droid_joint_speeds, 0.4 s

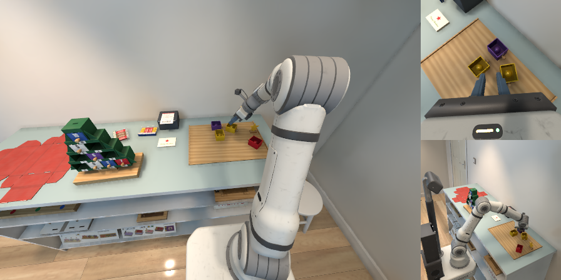R joints 15 22 101 40 52 -94, 626 -39 121, 32 44 -84, 81 -58 0, 24. Torso joints 408. Base. Camera 5 142 584, 72 -7 -69, -9 -100 0

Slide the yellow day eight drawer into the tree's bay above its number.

[0.20, 0.31, -0.33, 0.03, 0.21, -0.31, 0.78, 0.000, 0.000, 0.000, 0.000]
